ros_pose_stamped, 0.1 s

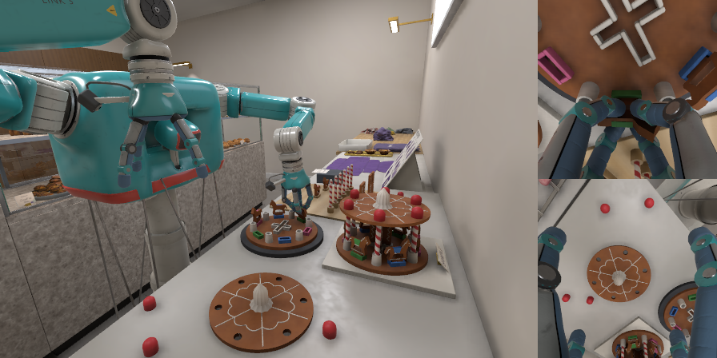R 335 -246 1136, 0 0 -100, 0 100 0, 126, tips 0 -73 123, 72 0 123, 0 72 123, -72 0 123. L 398 170 919, 8 14 -99, -96 -26 -11, 12, tips 0 13 122, 12 0 124, 0 -12 123, -12 0 123. Base. Camera 671 -536 1224, -45 85 -27, 89 45 -5
right_pose: {position: {x: 0.3347, y: -0.2465, z: 1.1362}, orientation: {x: 0.000, y: 1.000, z: -0.002, w: 0.001}}
right_gripper: {position: 0.1261}
right_thumb: {thumb_x: 0.0000, thumb_y: -0.0726, thumb_z: 0.1232}
right_index: {index_x: 0.0724, index_y: 0.0000, index_z: 0.1233}
right_middle: {middle_x: 0.0000, middle_y: 0.0724, middle_z: 0.1233}
right_ring: {ring_x: -0.0724, ring_y: 0.0000, ring_z: 0.1233}
left_pose: {position: {x: 0.3978, y: 0.1704, z: 0.9194}, orientation: {x: -0.794, y: 0.602, z: 0.011, w: 0.081}}
left_gripper: {position: 0.0116}
left_thumb: {thumb_x: 0.0000, thumb_y: 0.0129, thumb_z: 0.1223}
left_index: {index_x: 0.0118, index_y: 0.0000, index_z: 0.1235}
left_middle: {middle_x: 0.0000, middle_y: -0.0121, middle_z: 0.1233}
left_ring: {ring_x: -0.0122, ring_y: 0.0000, ring_z: 0.1229}
base: {forward: 0.0000, left: 0.0000, turn_left: 0.000}

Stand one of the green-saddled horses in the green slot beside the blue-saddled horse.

right_pose: {position: {x: 0.3347, y: -0.2461, z: 1.1363}, orientation: {x: 0.000, y: 1.000, z: -0.003, w: 0.001}}
left_pose: {position: {x: 0.4009, y: 0.1763, z: 0.9193}, orientation: {x: -0.796, y: 0.605, z: -0.001, w: 0.015}}
left_gripper: {position: 0.0000}
left_thumb: {thumb_x: 0.0000, thumb_y: 0.0095, thumb_z: 0.1205}
left_index: {index_x: 0.0025, index_y: 0.0000, index_z: 0.1188}
left_middle: {middle_x: 0.0000, middle_y: -0.0032, middle_z: 0.1191}
left_ring: {ring_x: -0.0047, ring_y: 0.0000, ring_z: 0.1196}
base: {forward: 0.0002, left: 0.0000, turn_left: 0.000}
